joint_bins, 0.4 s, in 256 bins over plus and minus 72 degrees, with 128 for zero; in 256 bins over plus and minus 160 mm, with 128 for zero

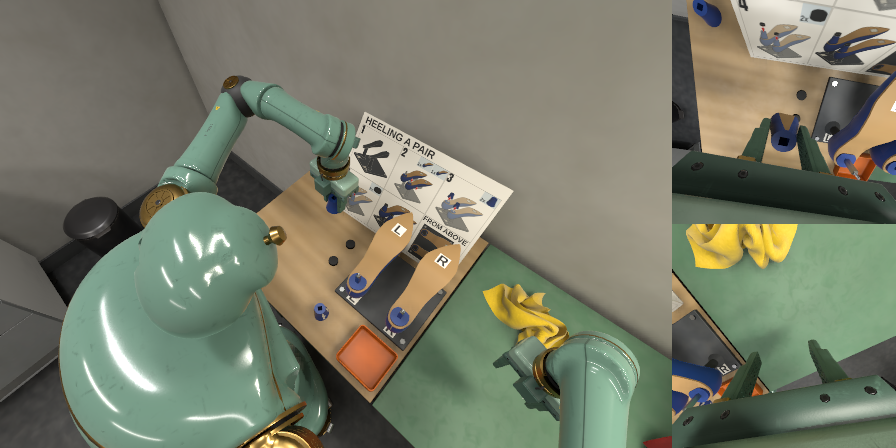R joints 109 63 -82 103 141 -128 86, 501 -349 979, 1 0 -100, -1 -100 0, 66. L joints 116 44 -85 121 146 -121 132, 426 167 995, 0 1 -100, 22 -98 -1, 37. Torso joints 226. Base. Camera 200 -222 1622, 27 45 -85, 85 -53 -1

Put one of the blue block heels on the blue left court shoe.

128 128 128 128 128 128 128 154 133 98 125 121 125 139 149 63 128 128 128 128
